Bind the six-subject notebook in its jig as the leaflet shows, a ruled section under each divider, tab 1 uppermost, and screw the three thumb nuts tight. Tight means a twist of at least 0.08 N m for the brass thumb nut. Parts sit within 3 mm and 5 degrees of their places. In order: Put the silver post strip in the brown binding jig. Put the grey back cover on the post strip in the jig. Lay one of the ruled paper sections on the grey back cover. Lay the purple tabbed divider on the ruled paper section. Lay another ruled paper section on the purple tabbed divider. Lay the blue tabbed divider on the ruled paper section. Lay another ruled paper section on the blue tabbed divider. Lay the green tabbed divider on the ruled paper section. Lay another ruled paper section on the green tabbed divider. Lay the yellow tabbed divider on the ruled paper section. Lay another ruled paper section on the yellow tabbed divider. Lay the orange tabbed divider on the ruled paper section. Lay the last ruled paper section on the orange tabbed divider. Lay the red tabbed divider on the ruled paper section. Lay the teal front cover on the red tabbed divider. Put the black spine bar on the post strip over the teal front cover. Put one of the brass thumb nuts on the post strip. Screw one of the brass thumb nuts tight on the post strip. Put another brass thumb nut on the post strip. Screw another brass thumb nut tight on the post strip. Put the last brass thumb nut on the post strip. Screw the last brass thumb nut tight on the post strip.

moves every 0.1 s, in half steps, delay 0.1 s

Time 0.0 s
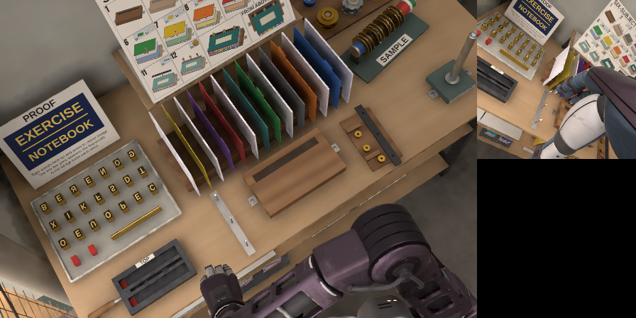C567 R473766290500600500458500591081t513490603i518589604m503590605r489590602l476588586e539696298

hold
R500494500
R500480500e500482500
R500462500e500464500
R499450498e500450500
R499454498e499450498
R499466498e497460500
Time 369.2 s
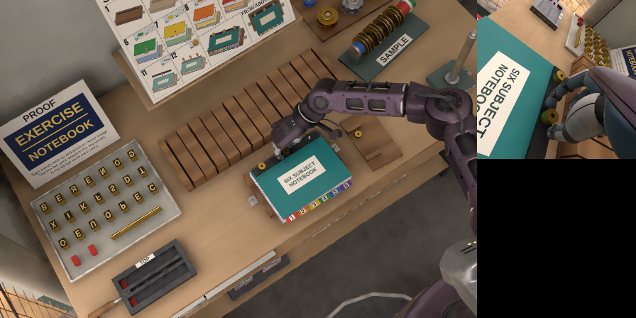C567 R505830390499600499408498461005t502529605i524556605m506537558r492534553l482533547e586768380

Rt508513498i495488497
Rt511513497i494487496
Rt511508498i495492497
hold
Rt511508498i496491497
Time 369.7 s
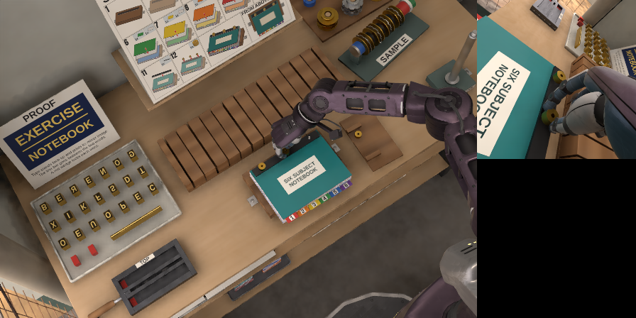C567 R505830390499600499408498461000t504535604i522551605m506537558r492534553l482533547e586768380

Rt510509496i496490496
Rt510511495i495490496
Rt510512495i495489496
Rt509513495
hold
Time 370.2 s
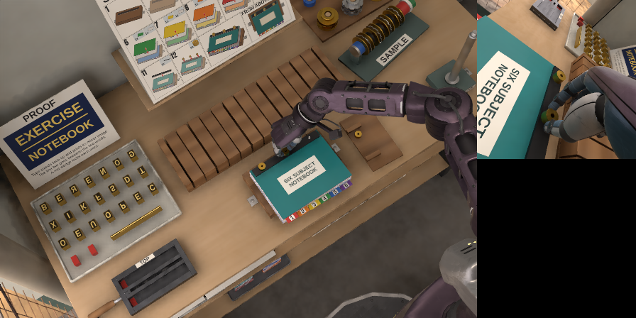C567 R505830390499600499408498461002t511531605i515555605m506537558r492534553l482533547e586768380

Rt506514494i500487496
Rt502499499i498502500
Rt502496499i498505500
Rt501496500
Rt496497500i503503500
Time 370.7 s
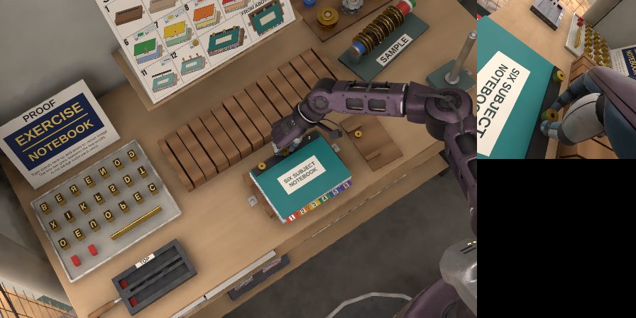C567 R505830390499600499408498461007t514528604i512558605m506537558r492534553l482533547e586768380

Rt490500500i509499500
Rt487504500i512496500
Rt490507500i510494500
Rt497509500i503493499
Rt506511499i497489498
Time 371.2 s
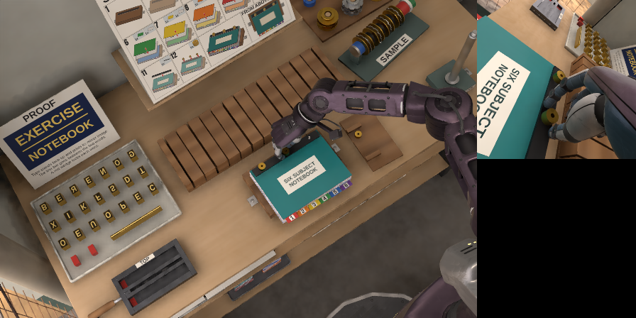C567 R505830390499600499408498461005t502530605i524556605m506537558r492534553l482533547e586768380

Rt510513497i494487496
Rt511508499i495491498
Rt511507498i496492497
Ri496492497
Rt510509496i496491496
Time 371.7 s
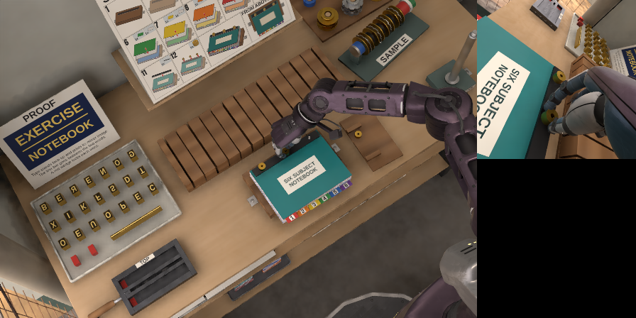C567 R505830390499600499408498461000t505534605i521552605m506537558r492534553l482533547e586768380

Rt510510496i495490496
Rt510511495
Rt510513495i496489496
Ri498488496
hold
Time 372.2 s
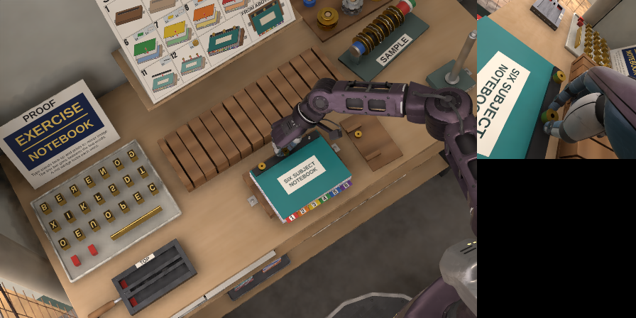C567 R505830390499600499408498461003t511531605i515554605m506537558r492534553l482533547e586768380

Rt504500499i499501500
Rt503497499i499504500
Rt503496499i499505500
Rt498497500i501503500
Rt492499500i507501500
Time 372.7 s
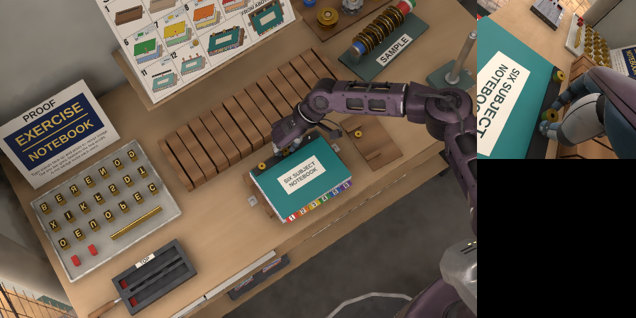C567 R505830390499600499408498461008t515527604i512559605m506537558r492534553l482533547e586768380

Rt487503500i511497500
Rt487506500i511494500
Rt494508500i506493500
Rt502510499i499491498
Rt509513498i494488497
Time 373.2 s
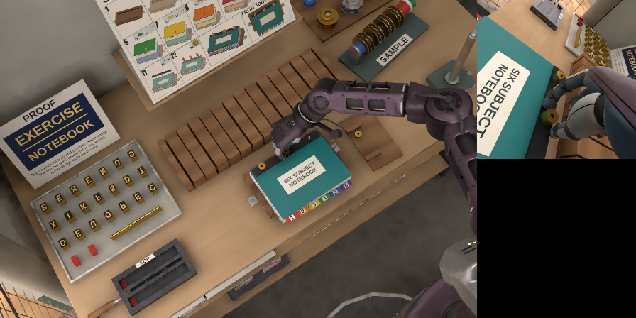C567 R505830390499600499408498461000t501532604i525553605m506537558r492534553l482533547e586768380

Rt510512497i494488496
Rt511508499i496492498
Rt511508498
Rt511508497i496491496
Rt511509496i495490496
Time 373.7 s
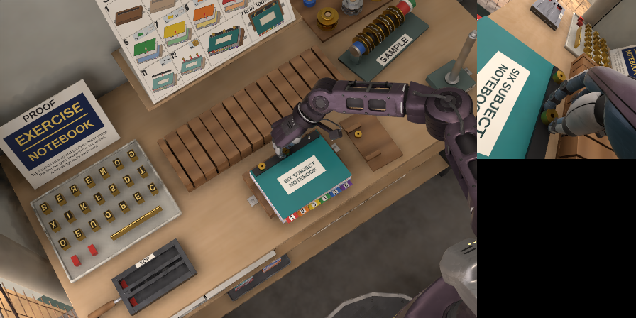C567 R505830390499600499408498461000t505534605i522552605m506537558r492534553l482533547e586768380

Rt511510496i495490496
Rt511512495i496489496
Ri497488496
hold
Ri499487496
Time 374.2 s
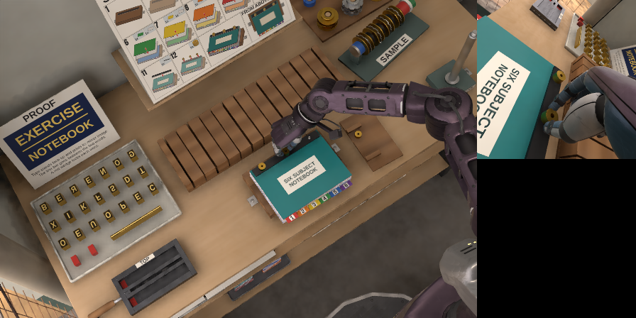C567 R505830390499600499408498461003t510531605i515555605m506537558r492534553l482533547e586768380

Rt504498500i498503500
Rt503496500i499505500
Rt501496500
Rt495498500i504502500
Rt489501500i510499500
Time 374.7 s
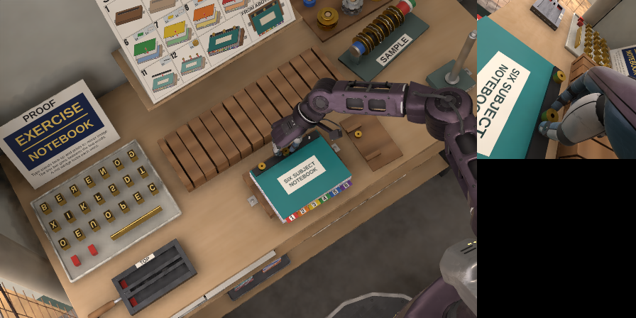C567 R505830390499600499408498461008t515527605i512559605m506537558r492534553l482533547e586768380

Rt486505500i512495500
Rt491507499i509494499
Rt499509499i502492499
Rt507512498i496489498
Rt511513498i494487497
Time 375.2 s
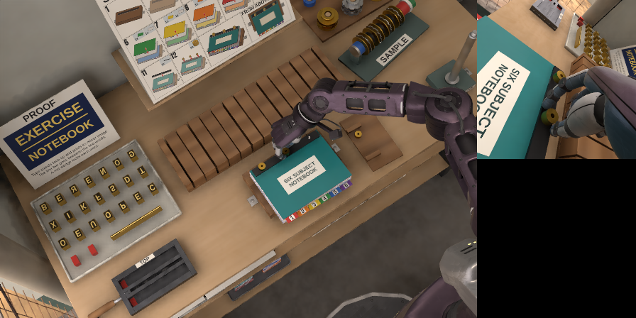C567 R505830390499600499408498461000t502534604i524552605m506537558r492534553l482533547e586768380

Rt511508499i495491498
Rt511507498
Ri495492496
Rt510509496
Rt510511495i495490495
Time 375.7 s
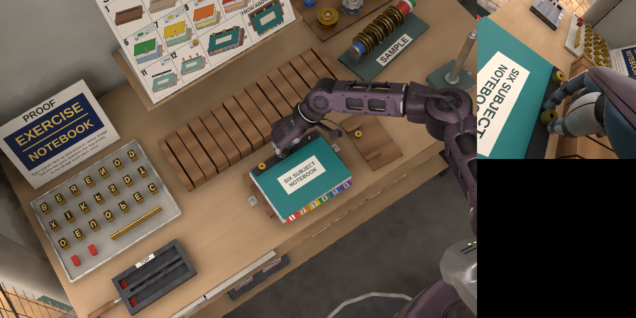C567 R505830390499600499408498461000t506533605i521552606m506537558r492534553l482533547e586768380

R500500497t510512495i496489496
Rt509513495i496488496
hold
hold
Rt502499499i499501500
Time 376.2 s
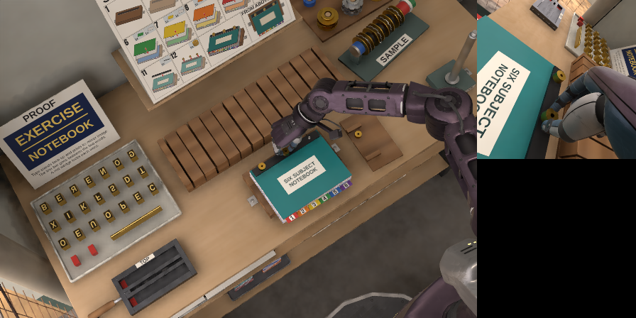C567 R505830390499600499408498461003t513531605i513555605m506537558r492534553l482533547e586768380

Rt502496499i500504500
Rt501496499i499505500
Rt497497500i502504500
Rt491500500i508500500
Rt487504500i512496500
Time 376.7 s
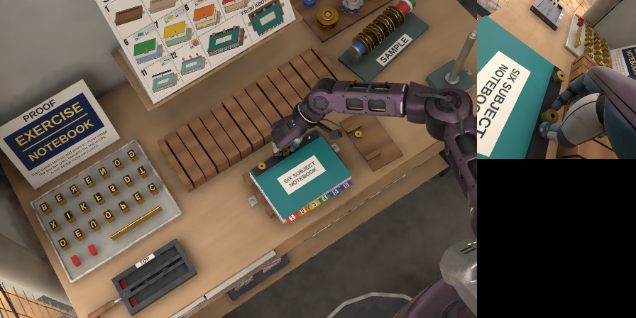C567 R505830390499600499408498461009t513527604i513560605m506537558r492534553l482533547e586768380

Rt488506500i511494500
Rt495508500i504493500
Rt504511499i498490498
Rt510513498i494487497
Rt512508499i495491497
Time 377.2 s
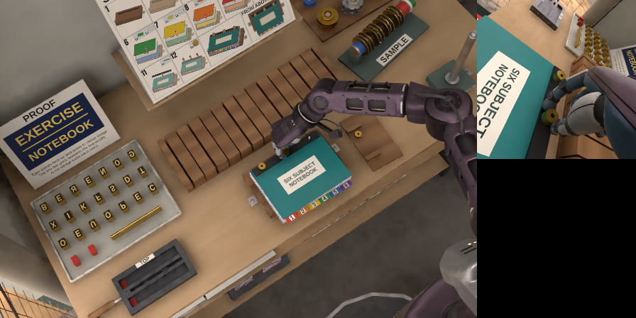C567 R505830390499600499408498461000t503535604i524551605m506537558r492534553l482533547e586768380

hold
Rt510507498i496492497
Rt510508497
Rt510509496i496491496
Rt510510496i496490496
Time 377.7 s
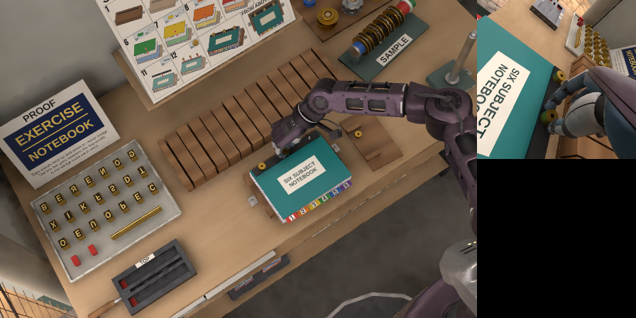C567 R505830390499600499408498461000t506533604i520552605m506537558r492534553l482533547e586768380

Rt510511496i496490496
hold
Rt509513495i498489496
Rt502500500i498501500
Rt501497500i499503500
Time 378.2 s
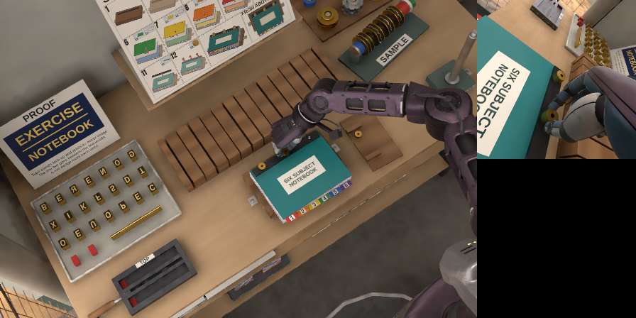C567 R505830390499600499408498461002t509531605i516554605m506537558r492534553l482533547e586769380

Rt500496500i500505500
Rt499497500i502503500
Rt495500500i505501500
Rt492503500i508497500
Rt491505500i508495500
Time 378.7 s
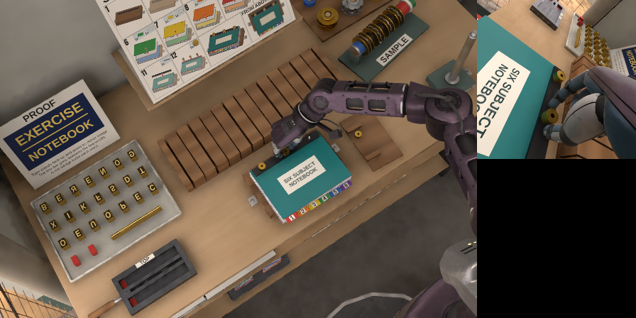C567 R505830390499600499408498461008t507527605i519559605m506537558r492534553l482533547e586768380

Rt495506499i505494499
Rt502509499i499492499
Rt509512498i495489497
Rt511512498i494488497
Rt511507499i496492498
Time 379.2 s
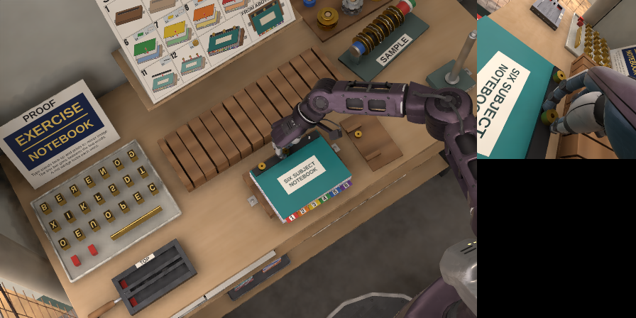C567 R505830390499600499408498461000t503536604i523551605m506537558r492534553l482533547e586768380

hold
Ri497492497
hold
Rt509508498
hold
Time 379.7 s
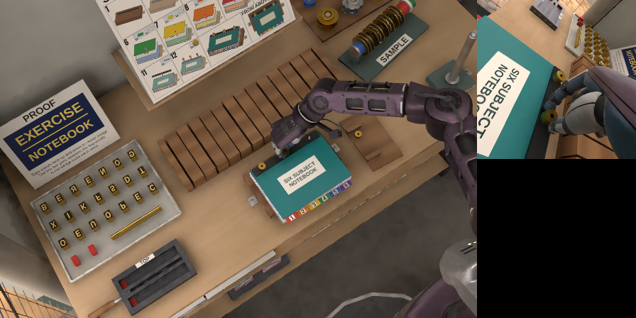C567 R505830390499600499408498461000t505534605i521552605m506537558r492534553l482533547e586768380

hold
Ri497491497
hold
Rt505509497i498492497
Rt500503499i501498499
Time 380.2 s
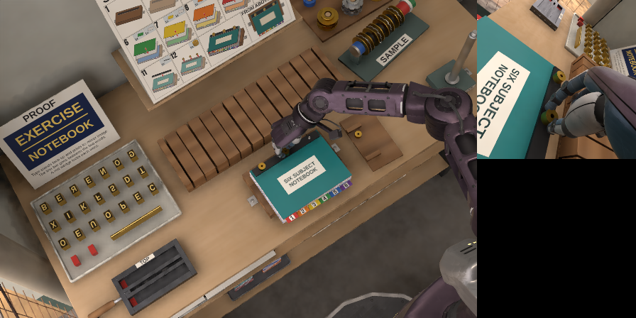C567 R505830390499600499408498461000t505533605i520553605m506537558r492534553l482533547e586768380

Rt497498499i504503499
Rt498496500i503504500
Rt501495500i499505500
Rt506495500i494505500
Rt509496500i492504500
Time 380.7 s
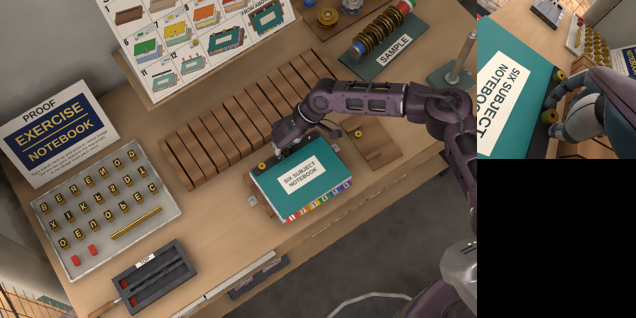C567 R505830390499600499408498461005t504529604i522557605m506537558r492534553l482533547e586769380

Rt499500500i501500500
Rt500498500i498498500m500500502r500500501
Rt503495500i496497500m500499504r500500502l500500501
hold
R498498497502496499500r500500502l500500501
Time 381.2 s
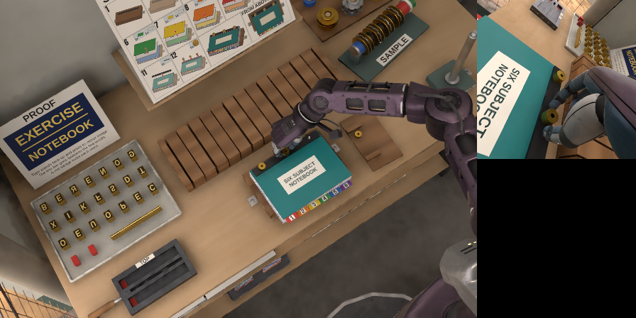C567 R505830390499600499408498461010t510525604i515558605m506537561r492534554l482533548e586768380

R493498495502490499500l500500501
R491498492503486498500i499499500l500500501
R492500493l500500501
Rl501500501
hold
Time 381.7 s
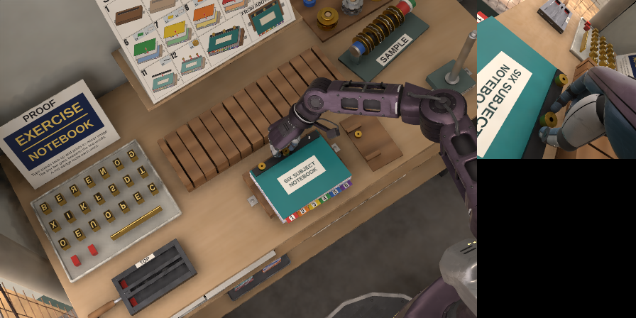C567 R504830390500600500411500455012t512522604i513557605m506536562r492534556l482533549e583769380

hold
Rt500505500i500496500
hold
Rt500502500i500496500
Rt500499500i500496500
Ri500496500
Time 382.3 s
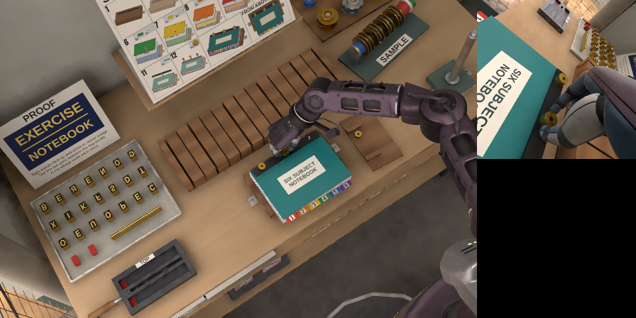C567 R504830390500600500411500455008t512524605i513553605m506536562r492534556l482533550e583769380

Ri500495500
Rt500504499i500498499
Rt501510498i501494498m500500498r500500498l500500499
Rt501509498i501495498m500500497l500500498
Ri501494498r500500497
Rm500500497l500500498
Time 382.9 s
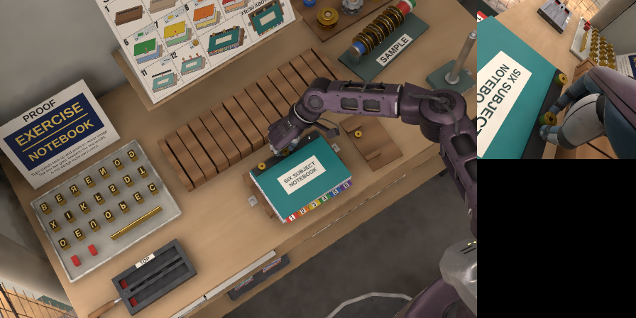C567 R504830390500600500411500455007t512524604i513550605m506537561r492534555l482533549e583769380

Ri501493498m500500497r500500498l500500498
Rt501508498r500500498
Rm500500497r500500498l501501498
Rr500500498
Rm500500498r500500498l500501498
Rt501509498i501492498m500501498r500500498
Rr500501498
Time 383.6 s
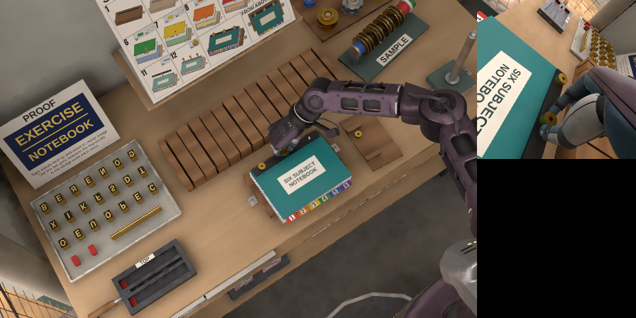C567 R504830390500600500411500455006t513525604i513550605m506537555r492534550l482534544e583769380

Rl500501499
Ri502492497m500500499r500501499
Rr500501499
Rt501510497i502491497
Ri501491497
Rt502513497i502488496
Rt501502499i501498499m500500501r500500501l500500501
